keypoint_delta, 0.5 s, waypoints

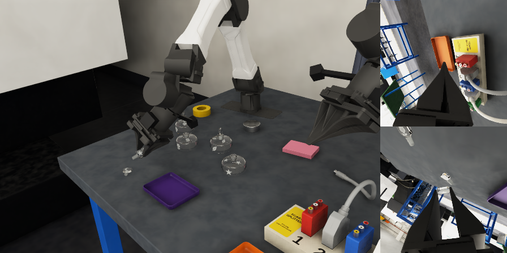R -153 432 798, -70 72 -3, 60 55 -58, 21. L 182 311 568, -64 72 -27, 74 67 7, 0. Camera 1306, -4 43 90, 100 9 0

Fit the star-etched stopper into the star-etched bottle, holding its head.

R551494501498494467501500508 L500500500
